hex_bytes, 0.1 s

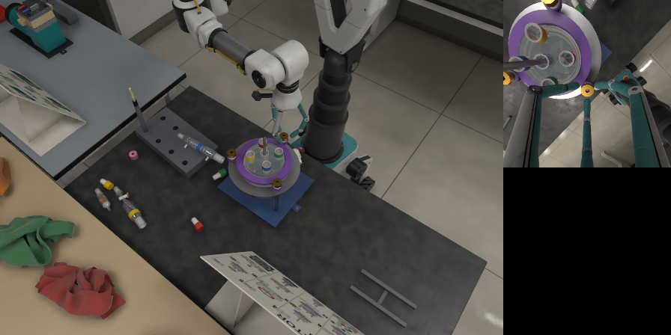R 76 949 771, 0 100 0, 49 0 87, 36, tips 0 -24 199, 21 12 199, -21 12 199. Base. Camera 1130, -2 82 57, 100 2 0

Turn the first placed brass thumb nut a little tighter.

800800800800800800CB5800800800800800800800800800800800800
